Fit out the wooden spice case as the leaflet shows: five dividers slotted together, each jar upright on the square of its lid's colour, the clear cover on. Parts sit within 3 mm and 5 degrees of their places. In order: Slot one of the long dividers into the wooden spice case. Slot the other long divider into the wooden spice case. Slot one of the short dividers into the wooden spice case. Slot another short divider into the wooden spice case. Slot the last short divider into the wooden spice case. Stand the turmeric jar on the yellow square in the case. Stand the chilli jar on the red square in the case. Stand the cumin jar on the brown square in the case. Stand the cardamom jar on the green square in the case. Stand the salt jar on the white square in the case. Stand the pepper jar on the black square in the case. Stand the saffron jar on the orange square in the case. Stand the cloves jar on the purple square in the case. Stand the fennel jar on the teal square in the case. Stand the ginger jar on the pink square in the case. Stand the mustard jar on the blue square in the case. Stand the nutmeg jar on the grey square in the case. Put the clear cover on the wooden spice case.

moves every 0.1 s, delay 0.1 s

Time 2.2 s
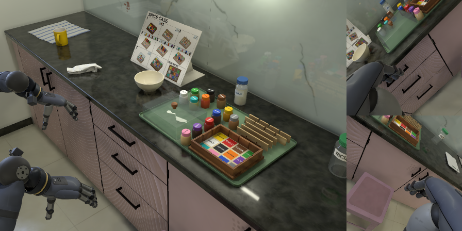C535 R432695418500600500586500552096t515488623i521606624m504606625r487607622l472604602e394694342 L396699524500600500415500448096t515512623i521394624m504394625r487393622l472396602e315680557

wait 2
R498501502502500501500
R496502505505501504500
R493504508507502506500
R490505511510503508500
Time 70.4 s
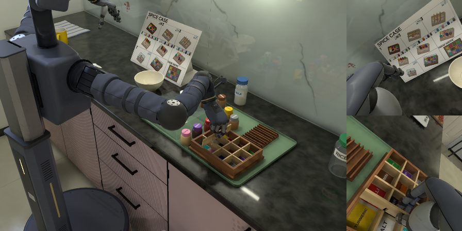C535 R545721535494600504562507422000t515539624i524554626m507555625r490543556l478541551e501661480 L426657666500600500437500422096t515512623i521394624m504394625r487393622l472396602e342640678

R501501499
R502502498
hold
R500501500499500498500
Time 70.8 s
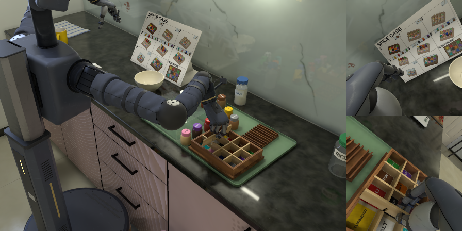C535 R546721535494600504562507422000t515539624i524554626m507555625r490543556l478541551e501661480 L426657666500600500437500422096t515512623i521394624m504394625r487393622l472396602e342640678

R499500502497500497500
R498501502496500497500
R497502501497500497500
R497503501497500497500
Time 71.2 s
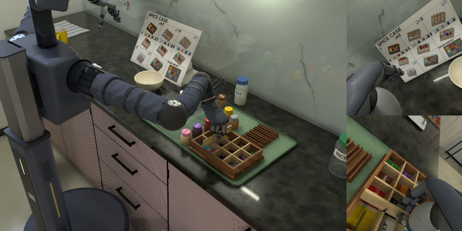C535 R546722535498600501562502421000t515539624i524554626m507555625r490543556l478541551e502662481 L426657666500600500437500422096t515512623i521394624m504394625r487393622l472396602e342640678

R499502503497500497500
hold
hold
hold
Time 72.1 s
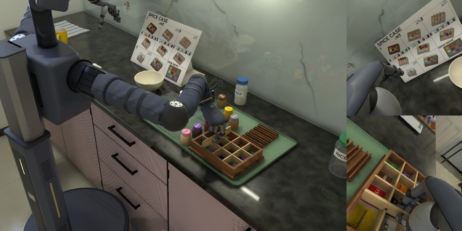C535 R545724536502600496562496421000t515539624i524554626m507555625r490543556l478541551e503664482 L426657666500600500437500422096t515512623i521394624m504394625r487393622l472396602e342640678

R500505500500500499500
R499505500
R499505500
R500505500
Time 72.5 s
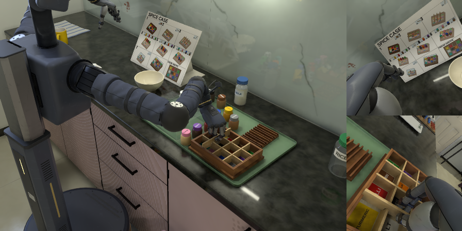C535 R545726536503600496562495421000t515539624i524554626m507555625r490543556l478541551e503665483 L426657666500600500437500422096t515512623i521394624m504394625r487393622l472396602e342640678

R500504500
R500504500
R500505500
R500505500
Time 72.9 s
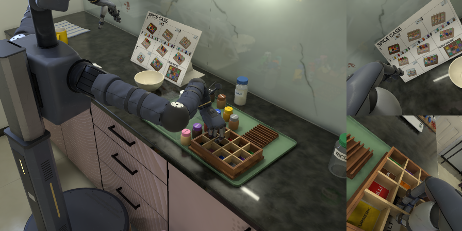C535 R545728536503600496562495421000t515539624i524554626m507555625r490543556l478541551e503665483 L426657666500600500437500422096t515512623i521394624m504394625r487393622l472396602e342640678

hold
hold
Rt503512496i499493498m499495498
R500500500500499500500t501504499i500498499m500498499
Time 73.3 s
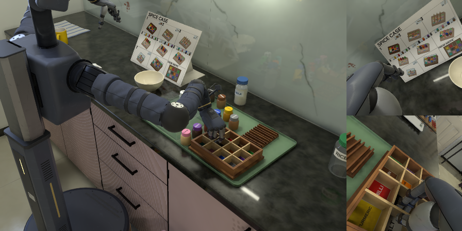C535 R545729536503600496562495421000t515539624i524554626m507555625r490543556l478541551e503666483 L426657666500600500437500422096t515512623i521394624m504394625r487393622l472396602e342640678

Rt500499500i500501500m500501500
R500500500500501500500t500498500i499502500m500502500
Rt500497500i500503500m500503500
R500498500t500496500i499504500m500504500
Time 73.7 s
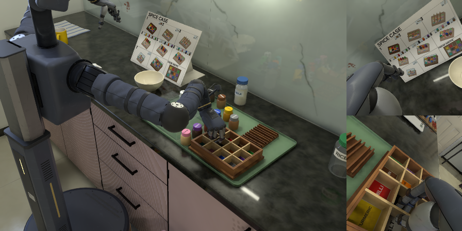C535 R545729536503600496562495421004t515537625i524555626m507556625r490543556l478541551e503666483 L426657666500600500437500422096t515512623i521394624m504394625r487393622l472396602e342640678

R500492500t500489500i500512500m500511500r500499502l500500503
R500485501500499500500t500482499i500519499m500519500r500498506l500499503
R502477507500494500500t500482499i500518499m500517500r500499504l501498506
R506473516500488500500t500488500
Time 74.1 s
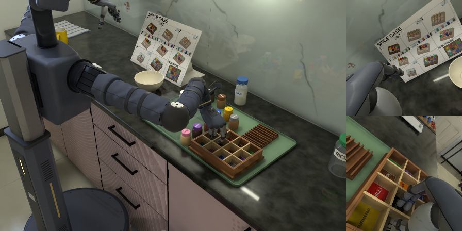C535 R545726536503600496562495422027t515526625i524568626m507568625r490541559l478541553e503665483 L426657666500600500437500422096t515512623i521394624m504394625r487393622l472396602e342640678

R510477527500484501500r500500502l500500503e507502510
R513483535500482501500l500500502e510505517
R515488539501481501500r500500502l500500502
R515493540501481501500r500500502
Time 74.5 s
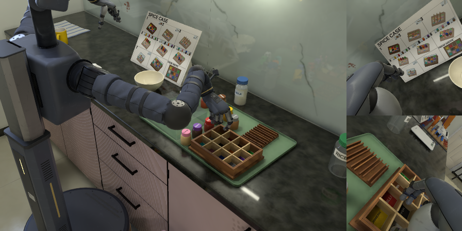C535 R549716547503600497578496438049t515514624i524579625m507579625r490541562l478540558e506666487 L426657666500600500437500422096t515512623i521394624m504394625r487393622l472396602e342640678

R515496540501482501500r500500502
R515498541501482501500
R515500541501481500500r500499501
R515502540501481500500r500499501
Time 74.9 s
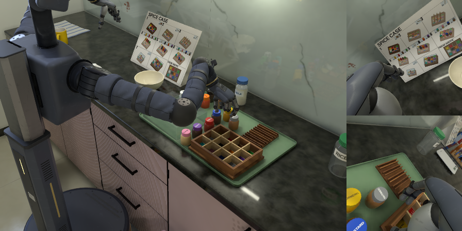C535 R556714565501600498593499462050t515514624i524579625m507579625r490541565l478539559e510670498 L426657666500600500437500422096t515512623i521394624m504394625r487393622l472396602e342640678

R514505536501483501500
R512507531501486500500r500500501
R508508521501489500500
R504508511501493500500
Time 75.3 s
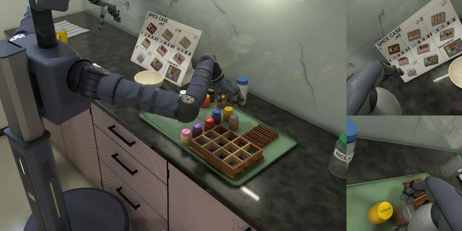C535 R562715581500600499599500487050t515514624i524579625m507579625r490540566l478539559e513674508 L426657666500600500437500422096t515512623i521394624m504394625r487393622l472396602e342640678

R502506504
hold
hold
R499500500
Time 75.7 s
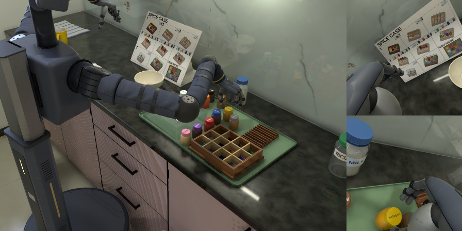C535 R564718584500600499600500494050t515514624i524579625m507579625r490540566l478539559e513675509 L426657666500600500437500422096t515512623i521394624m504394625r487393622l472396602e342640678

hold
hold
R499507500t500505500i500495500m499495500
R499514501
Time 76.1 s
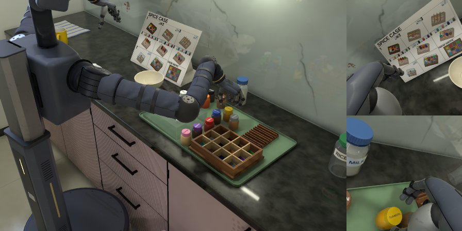C535 R563718585500600500600500494050t515514624i524579625m507579625r490540566l478539559e513675509 L426657666500600500437500422096t515512623i521394624m504394625r487393622l472396602e342640678

R499516501t500505500m500495500
R499513501t500504500i500496500m500496500e500500500
R499507500t500504500i500496500m500496500
R500502500t500504500i500496500m500496500
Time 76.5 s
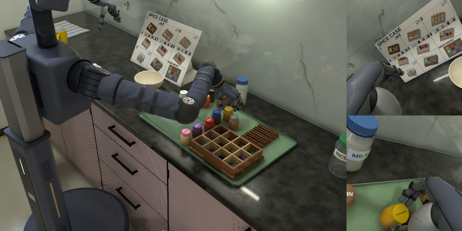C535 R563724585500600499600500494038t515520625i524573625m506572625r490540566l478539559e513676509 L426657666500600500437500422096t515512623i521394624m504394625r487393622l472396602e342640678

Rt500505500i500496500m500496500
Rt500505500i500496500m500495500
Rt500501500i500501500m501500500
Rt500507498i500498499m500498499r500500499
Rt501514497i499495499m500495498r500500497l501500498
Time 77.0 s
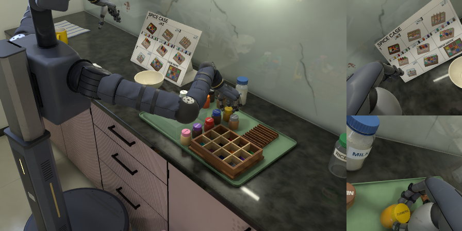C535 R563725585500600500600500494031t515523625i524569625m506569626r490540566l478539559e513676509 L426657666500600500437500422096t515512623i521394624m504394625r487393622l472396602e342640678

R500499500t501518495i499492498m499491497
R500492500i499492498r500500497l501500497
R500483500i499491498m500490497r500500497
R500472500r500500497l500500498
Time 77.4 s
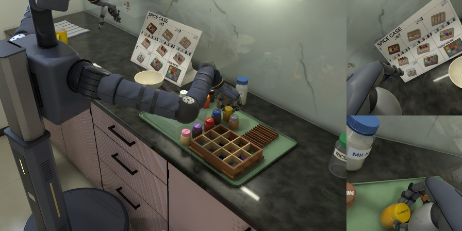C535 R563724585500600499600500494028t515526624i524569625m506569625r490540563l479540557e513676509 L426657666500600500437500422096t515512623i521394624m504394625r487393622l472396602e342640678

R500466499500499500500r500500497l500500498
R500467499
R498474496m499491497r500501497l500501498
R495484486
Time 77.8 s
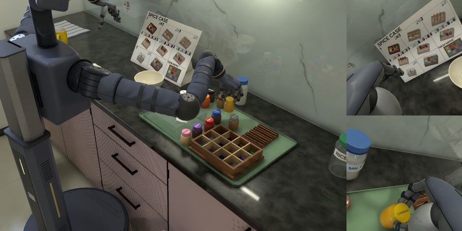C535 R563710585500600500600500494028t515525624i524568625m507568625r490540560l479540554e513672509 L426657666500600500437500422096t515512623i521394624m504394625r487393622l472396602e342640678

R492492474500501500500r500501498l500501498
R488497463
R485499456
R484501454r500501499l500501499
